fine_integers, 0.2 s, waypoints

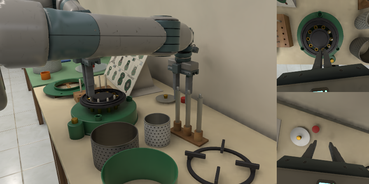R 776 -44 845, 0 0 -100, 0 -100 0, 54. L 422 84 933, -1 0 -100, 0 -100 0, 7. Base. Camera 58 -743 1274, 54 76 -37, 81 -59 -5
77632,-4376,84534,31383,-8,-76,5434,42173,8355,93310,-31366,37,86,671,0,0,0

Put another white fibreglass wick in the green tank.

77625,-4358,84546,31384,-7,-52,5434,42157,8360,91870,-31377,39,42,0,-16,16,2
